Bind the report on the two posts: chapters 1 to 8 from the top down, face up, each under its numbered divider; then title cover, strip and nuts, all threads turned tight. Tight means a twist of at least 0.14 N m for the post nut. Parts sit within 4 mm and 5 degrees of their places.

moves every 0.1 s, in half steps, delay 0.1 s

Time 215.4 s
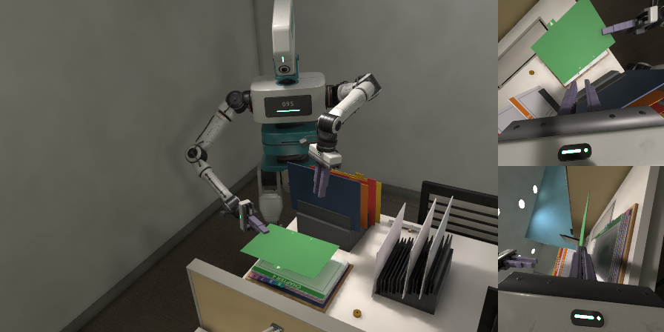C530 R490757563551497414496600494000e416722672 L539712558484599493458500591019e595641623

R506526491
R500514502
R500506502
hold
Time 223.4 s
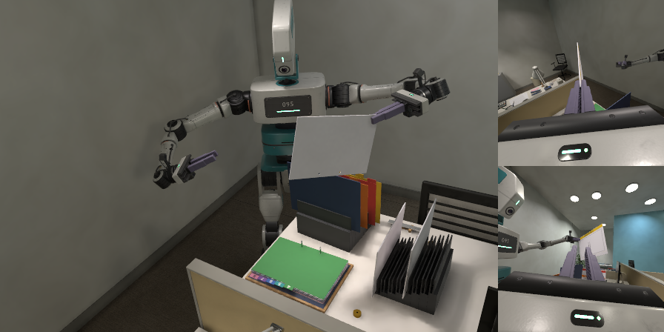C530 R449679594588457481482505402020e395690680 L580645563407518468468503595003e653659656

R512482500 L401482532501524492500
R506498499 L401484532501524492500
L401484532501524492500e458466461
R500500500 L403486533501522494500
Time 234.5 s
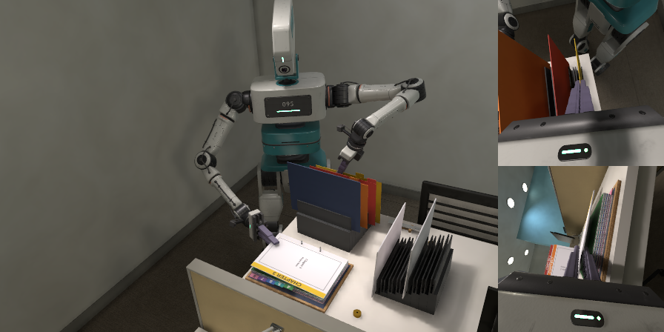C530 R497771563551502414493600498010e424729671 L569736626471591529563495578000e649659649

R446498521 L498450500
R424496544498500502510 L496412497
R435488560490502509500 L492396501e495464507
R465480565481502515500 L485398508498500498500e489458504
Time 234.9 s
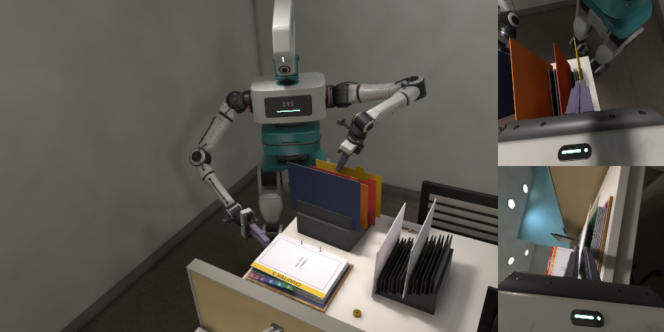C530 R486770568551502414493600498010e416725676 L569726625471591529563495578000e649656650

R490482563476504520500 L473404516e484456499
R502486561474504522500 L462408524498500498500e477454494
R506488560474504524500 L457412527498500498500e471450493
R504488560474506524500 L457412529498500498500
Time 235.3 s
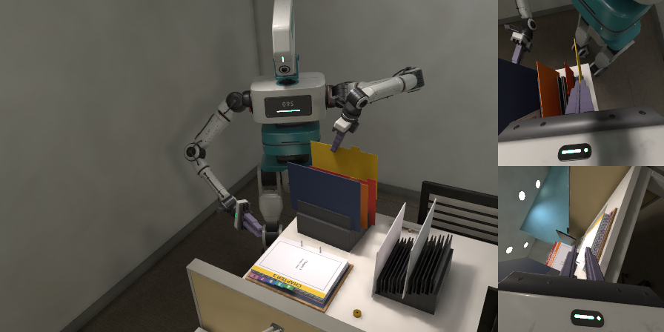C530 R482766582549495413478596482020e410724687 L563704629472592528563495578000e645647650

R500488559474506522500 L457412529499500496500
R497486556476506522500e493498529 L457412529497500495500
R491486555476508522500e489494529 L457412529
R485486556476508522500 L455412527498500500500
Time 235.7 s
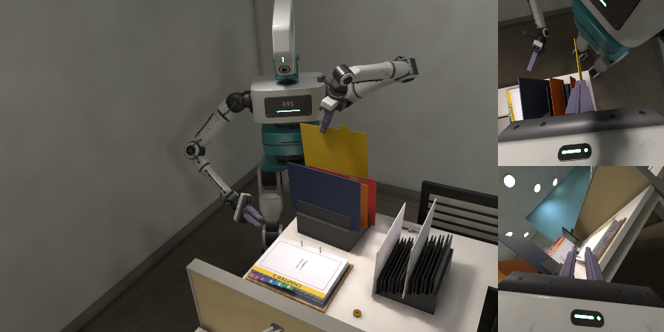C530 R482764595547487412460585466020e409725695 L554685635476594526562495578000e637635649

R481484556476508524500 L448416520496498497500e447444503
R477480553476510524500 L439422512495494495500e434438505
R475480553476510522500 L428430506493490495500e424438506
R473482552476510522500 L423436501489490494500
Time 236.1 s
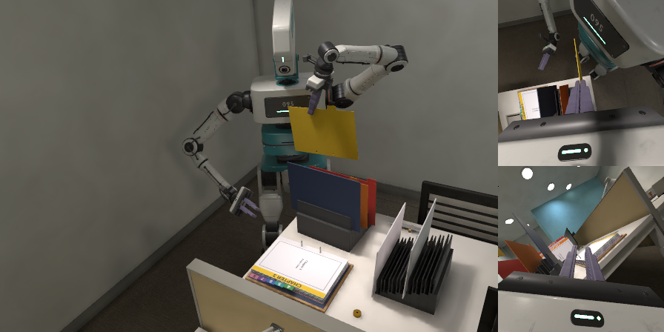C530 R478760607543479412443569456020e406723702 L542666640478595522560495580000e625622650

R475480553476510522500 L418442491488492496500
R479480553476508522500 L415448476490496498500
R485482552476508522500 L418456456493506505500
R491482553476508522500 L423464441496514512500e421498477
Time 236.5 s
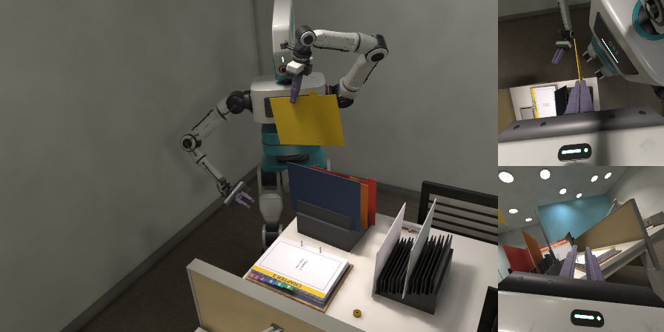C530 R473756619542471414429549449020e404720708 L524653638480597514556499583000e605612650

R501482555476508524500 L433474430497522516500e430512468
R509482556476508524500 L439488425499528518500e438526459
R516482553476508524500 L447518426501528516500e447538455
R524482549478506525500 L454548434502526514500
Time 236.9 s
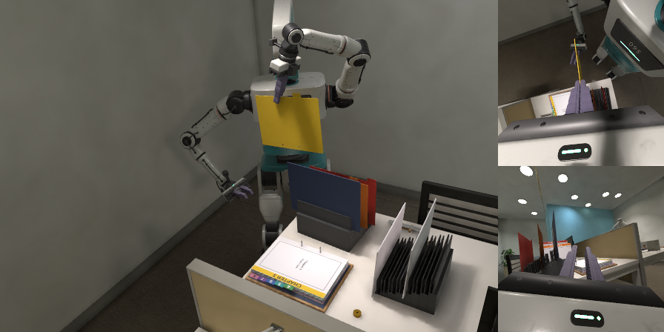C530 R472752631542464417419526448020e403718713 L509647624473595516568507573000e589614642

R533474534478506523500 L465574452503522509500
R538468516480504521500 L475590467505516505500
R528478501488502512500 L483598479504512501500
R513490494 L486602486504512499500
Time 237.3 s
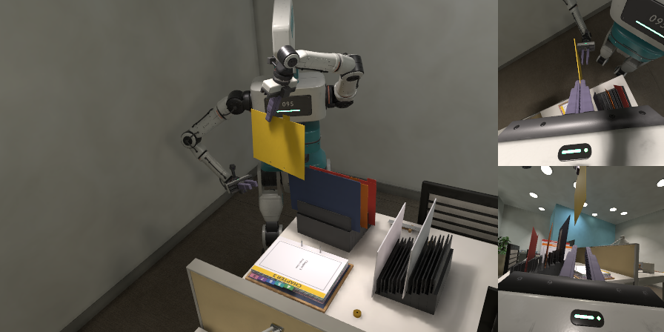C530 R479746639545458421414502449020e404718715 L500662613470592525579510561000e582625632

R505496495 L489602492505510497500e496538475
L490602496505508497500
L494600499505506495500
L496602499505506495500
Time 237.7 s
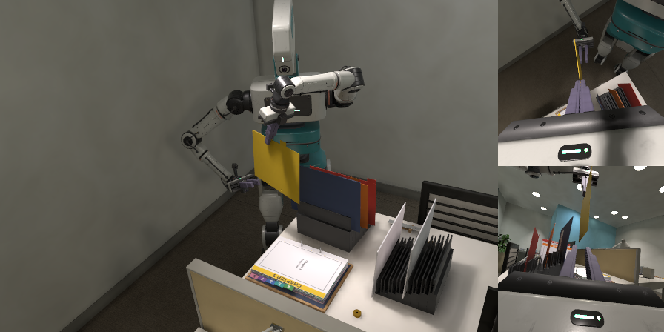C530 R481745638546457422414500450020e404719715 L498685610473591531584506554000e581634626

L496598499505506495500
L498586502503504494500e486534486
L500556502501502496500e489518492
L500524502e498506498
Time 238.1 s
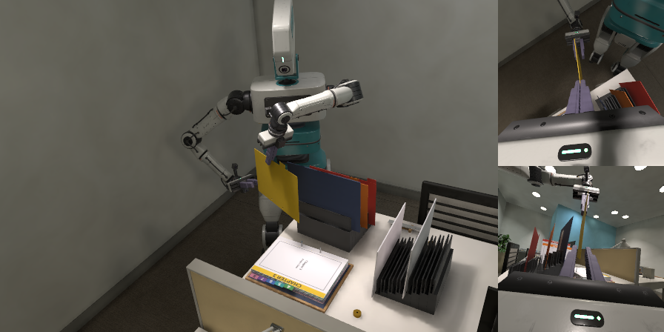C530 R481745638546457422414500449020e404719715 L497706610479591535586500551000e578644621

L500506500500500500500
hold
hold
hold
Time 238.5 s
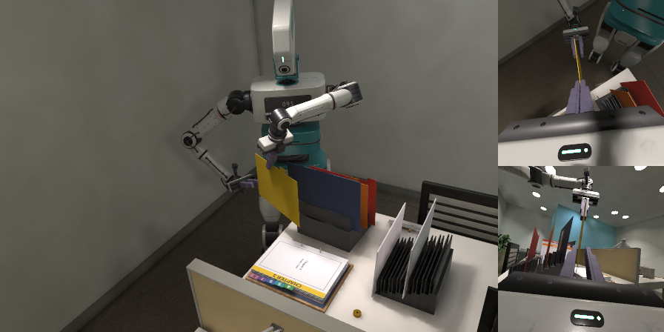C530 R481745638546457422414500449020e404719715 L497709611479591535586500550000e578645621

hold
hold
R500502500
hold
L500500500
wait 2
R511488482
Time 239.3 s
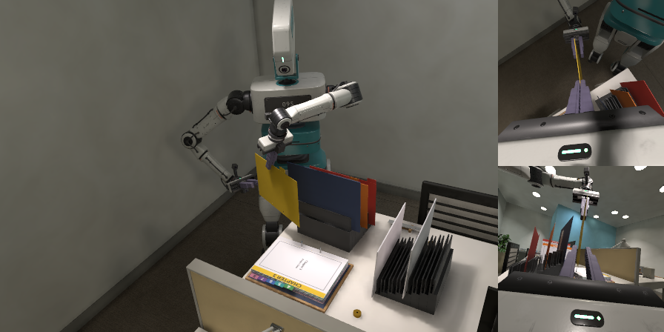C530 R481745638546457422414500449020e404719715 L497709611479591535586500550000e578645621

R522476463
R523476459
R518482466502500500500
R512488478
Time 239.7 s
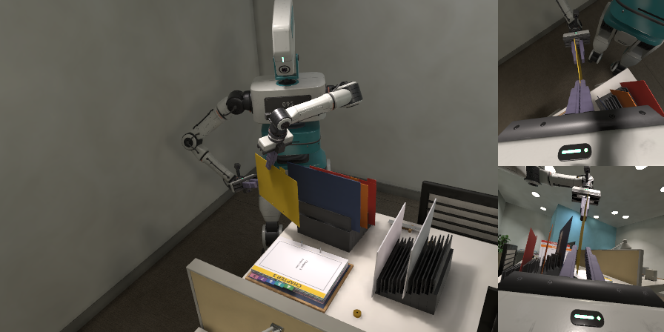C530 R485741631546457422414500450020e405720713 L497709611479591535586500550000e578645621

R508492487500500500480
hold
R500498498
hold
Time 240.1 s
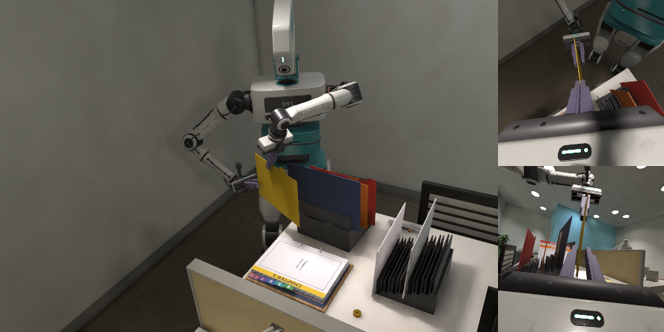C530 R486739629546458422414500449012e405721712 L497709611479591535586500550000e578645621

R500500500
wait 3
L500500500500500500519
R500498498 L500498500
hold
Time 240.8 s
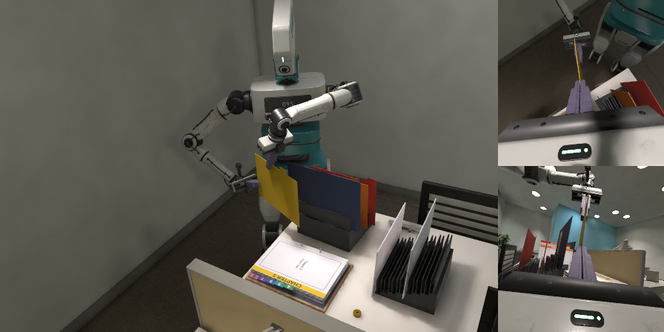C530 R486739629546458422414500449000e405721712 L497709611479591535586500551000e578645621

R500498500 L500498500
R500498502500500500500
hold
hold
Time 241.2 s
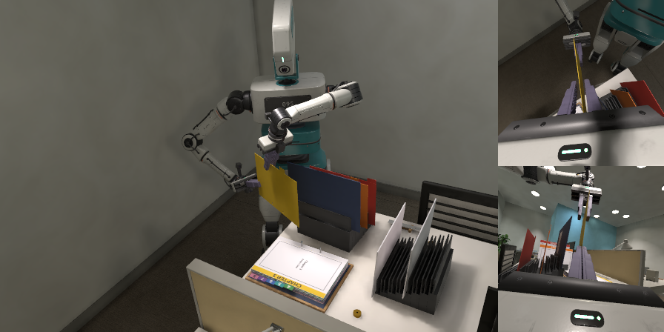C530 R486739628546458422414500449000e405721712 L497709611479591535586500551019e578645621

L500498500
L503488496
L511454484
R501500496500500498500 L519426469500498500500
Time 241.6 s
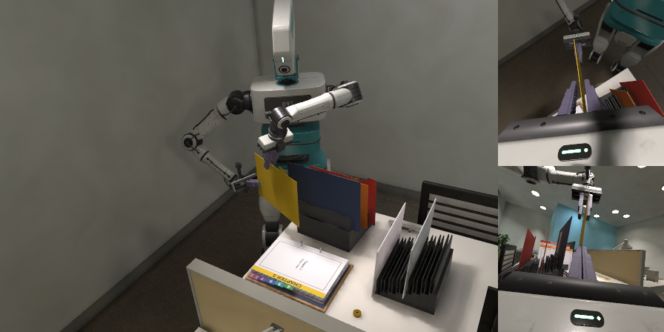C530 R486739628546458422414500449000e405721712 L497707610479591535586500551019e578645621

R504502476510494489500 L525436460499486496500
R507506457519490481500e500504476 L528464456499472494500
R507506448522490475500 L528482456497466493500
R507508446524488476500 L527492458497466491500
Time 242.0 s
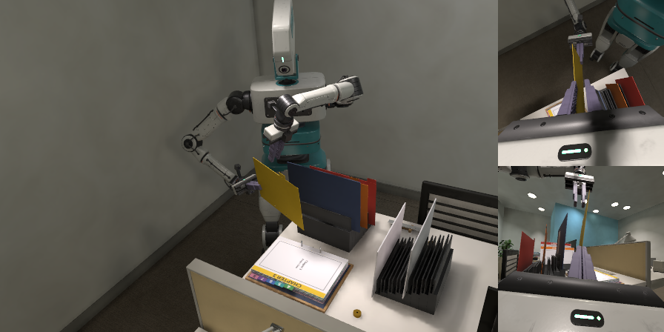C530 R487740622546462420417514446000e405721709 L503695601477592531578498562019e579641623

R507508446524488476500 L527496462497466491500
R507510448524490476500 L527498462497466493500
R507510448524490476500 L529500460497464493500e519484507
R507510448522490477500 L529500458497464493500
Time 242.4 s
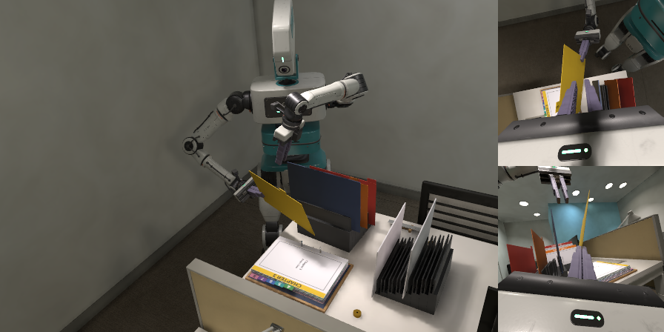C530 R489742610546468417427539444000e406723704 L509694592475594523559496581019e583638623

R505512448522490477500 L529502460497466493500
R505514446524490476500 L531504459497466493500
R505516446524492476500 L533508459497466493500
R505518448524492476500 L533510459499466494500
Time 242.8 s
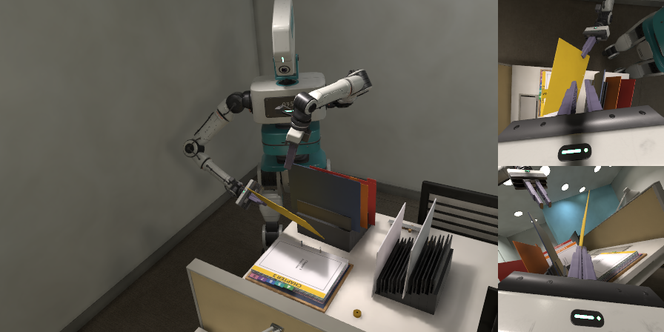C530 R490745599548475416440561448000e408724698 L516695583475596515535495594019e587636625

R503520448524492476500 L535514461499464494500
R503518448524494476500e510500465 L535520461497464493500
R502516450524494476500 L535522461497466495500
R500516449524494476500 L535524461497466495500
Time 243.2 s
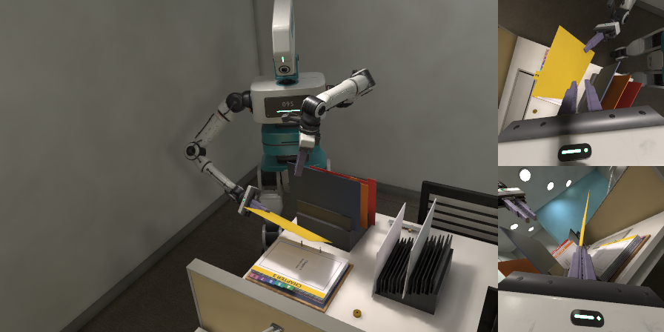C530 R491749587548482414456580459000e410725691 L523698574477597507508495600019e590636625

R501514447524496476500 L536528463497466493500
R501512447527496474500 L534530463499466494500
R501510447527496474500 L536530463499466496500
R501510447524496476500 L538532464497464495500
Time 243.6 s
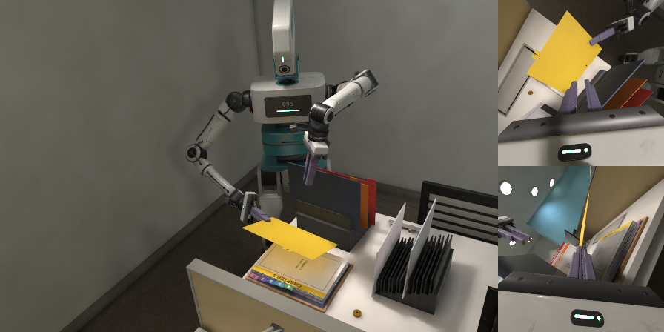C530 R491752575549490413474593475000e412725684 L531704566480598500482497598019e593637624

R500514449524496476500 L538532464497464495500
R502518450524496476500 L534530467497468495500
R506534450524498478500 L520518479499480496500
R509546455519498481500
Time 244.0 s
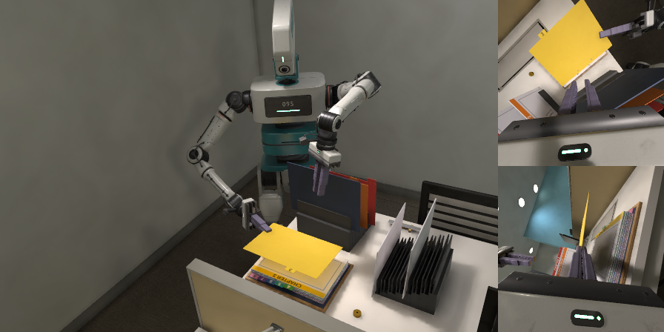C530 R492756564551497414493599492000e415724676 L539711559484598493458499591019e595639624

R506540475512498488500 L500500500
R501526492
R500514502
R500506502
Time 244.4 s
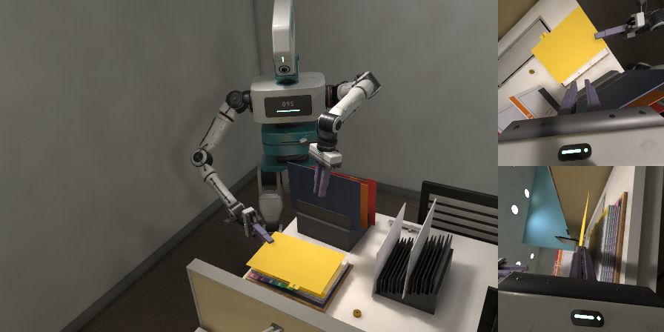C530 R493764559552500414500600500000e420724669 L539711558484599493457500590019e594639623

hold
hold
hold
R508504513 L532474493499494506492
R516508525 L565448484498488512500
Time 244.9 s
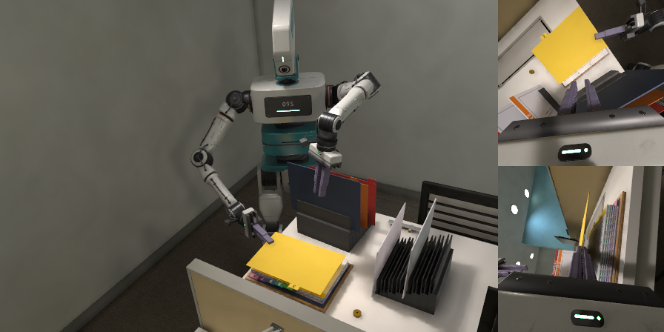C530 R493764559551500414500600500000e421725669 L539711558484599493457500590019e594639623

R518506525e500510512 L582440481498486514500
R513506518e501506506 L582448481500484514500
R508508513e503506505 L585454478500484512500
R505506507e504504503 L589462478500484512500
